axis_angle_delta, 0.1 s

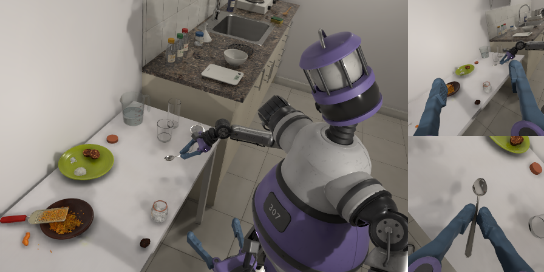R 258 -515 97, 71 -19 -68, -14 -98 13, 5. L 445 92 419, -1 -100 -7, -100 1 3, 100. Camera 733 491 1067, -39 -69 -61, -91 40 12

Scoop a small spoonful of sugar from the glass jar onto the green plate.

right position: 1.8 1.8 1.6; rotation: -0.12 0.38 0.92 8.7; gripper: 0.0
